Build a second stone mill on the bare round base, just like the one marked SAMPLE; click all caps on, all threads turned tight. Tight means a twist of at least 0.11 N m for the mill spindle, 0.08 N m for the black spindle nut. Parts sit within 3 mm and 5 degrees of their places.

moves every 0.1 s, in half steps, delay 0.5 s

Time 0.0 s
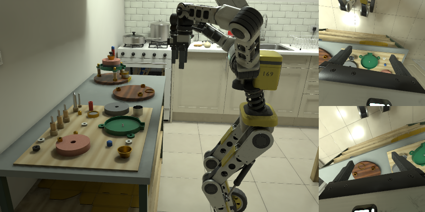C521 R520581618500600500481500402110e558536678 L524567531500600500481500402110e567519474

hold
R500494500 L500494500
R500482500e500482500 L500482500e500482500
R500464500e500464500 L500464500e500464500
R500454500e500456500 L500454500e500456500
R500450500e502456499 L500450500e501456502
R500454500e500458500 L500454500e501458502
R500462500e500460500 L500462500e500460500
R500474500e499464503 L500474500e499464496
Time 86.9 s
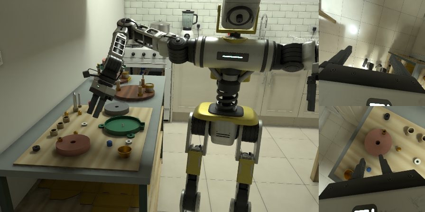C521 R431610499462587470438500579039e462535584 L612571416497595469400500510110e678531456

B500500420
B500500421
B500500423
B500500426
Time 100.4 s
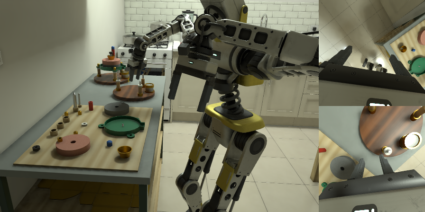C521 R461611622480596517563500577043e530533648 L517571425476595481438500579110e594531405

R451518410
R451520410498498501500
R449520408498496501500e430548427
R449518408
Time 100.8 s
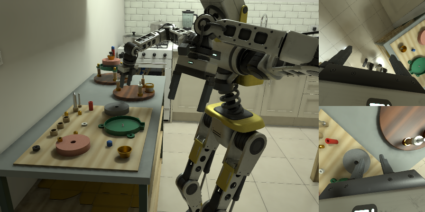C521 R448616599480597516561499579043e504551642 L517571425476595481438500579110e594531405

R451518408501496502500
R451520408
R451520410501496502500
R451520410
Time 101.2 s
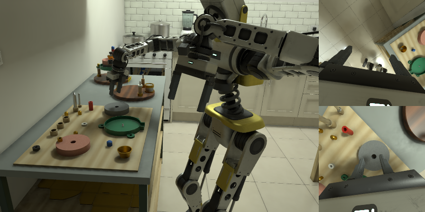C521 R439619582480597516560500580043e491562632 L517571425476595481438500579110e594531405

R453522413498496501500
R455524419
R464524437
R475522454501498502500
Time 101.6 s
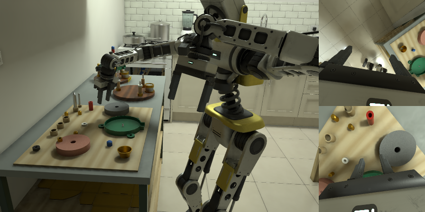C521 R427623562479597515558499581043e478571614 L517571425476595481438500579110e594531405

R486518475
R491512488
hold
R500502500
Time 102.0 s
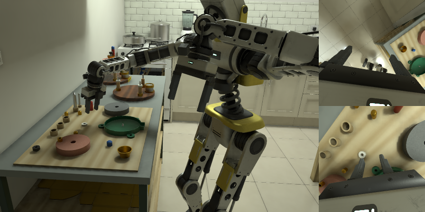C521 R416629541479597515556500583043e470575589 L517571425476595481438500579110e594531405

hold
hold
R491508506
R484516513497498499500
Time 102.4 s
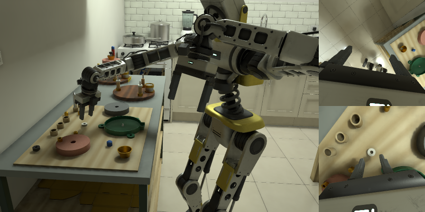C521 R413632536479597515556499583043e470576585 L517571425476595481438500579110e594531405

R482526514
R485534512
R491536506
R497530503
